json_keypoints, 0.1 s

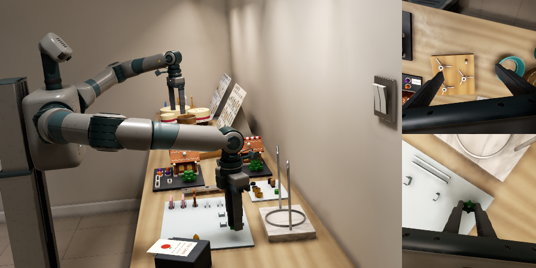R 627 -592 52, 0 0 -100, 30 -95 0, 29. L 553 449 227, 0 0 -100, -28 96 0, 128. Base. Camera 410 -1873 643, 10 97 -23, 99 -13 -8
{"right": {"points": [626.8, -592.4, 171.9, 619.6, -568.9, 51.9, 634.2, -615.4, 51.9]}, "left": {"points": [553.3, 449.3, 346.7, 532.5, 520.2, 226.6, 573.6, 378.0, 226.7]}, "base": [0.0, 0.0, 0.000]}

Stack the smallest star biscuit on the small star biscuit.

{"right": {"points": [617.2, -531.5, 191.8, 611.1, -508.5, 71.8, 623.5, -553.9, 71.7]}, "left": {"points": [553.3, 449.8, 346.2, 532.4, 520.5, 226.1, 573.5, 378.3, 226.4]}, "base": [0.0, 0.1, 0.001]}
